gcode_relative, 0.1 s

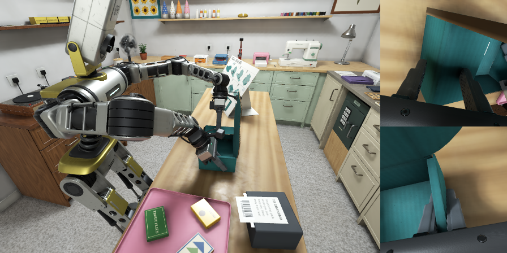R 533 -119 25, 63 -6 -78, -8 -100 1, 9. L 521 89 75, -2 -45 -89, -8 -89 45, 48. Base. Camera 465 -660 514, -9 86 -51, 100 9 -2

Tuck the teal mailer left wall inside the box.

T1 G91 G1 X0.0 Y0.0 Z0.0 A0.0 B0.0 C0.0 S8.0
T2 G91 G1 X4.6 Y-2.1 Z-6.0 A3.6 B-5.1 C1.6 S41.7
